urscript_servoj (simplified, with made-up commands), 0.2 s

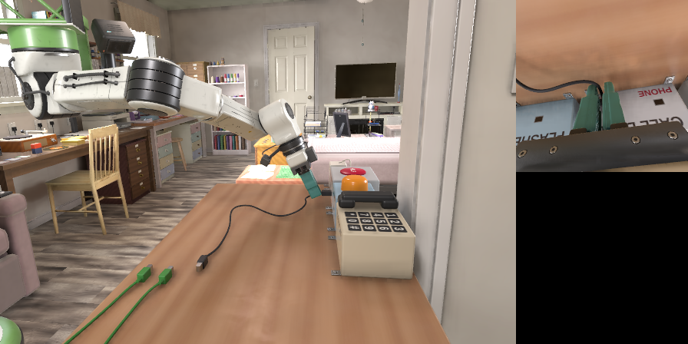R joints 54 93 -109 99 64 -64 80, 957 -160 888, 39 -18 -90, 41 91 -1, 10. Torso joints 364. Base. Camera 583 -979 1171, 25 94 -24, 96 -27 -3
servoj([0.9400, 1.6270, -1.9063, 1.7363, 1.1087, -1.1168, 1.3939])
rq_move(229)
set_torso([0.364])
set_base([0.000, 0.000, 0.0000])

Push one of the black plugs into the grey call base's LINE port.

servoj([0.9282, 1.6192, -1.9077, 1.7037, 1.1029, -1.1076, 1.3790])
rq_move(228)
